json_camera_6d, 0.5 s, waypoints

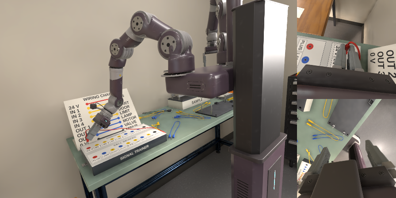R 455 -248 1125, 12 97 22, 98 -8 -19, 94. L -296 189 793, -54 80 -27, -57 -11 81, 11. Base. Camera 1240, -12 -97 -22
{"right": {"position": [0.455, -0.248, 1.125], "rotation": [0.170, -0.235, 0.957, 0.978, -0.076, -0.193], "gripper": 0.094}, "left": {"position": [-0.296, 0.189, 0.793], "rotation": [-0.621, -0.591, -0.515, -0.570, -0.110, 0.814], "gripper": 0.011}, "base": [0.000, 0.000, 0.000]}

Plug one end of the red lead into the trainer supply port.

{"right": {"position": [0.456, -0.248, 1.125], "rotation": [0.170, -0.234, 0.957, 0.978, -0.076, -0.193], "gripper": 0.094}, "left": {"position": [-0.297, 0.203, 0.793], "rotation": [-0.620, -0.592, -0.514, -0.567, -0.114, 0.815], "gripper": 0.000}, "base": [0.000, 0.000, 0.000]}
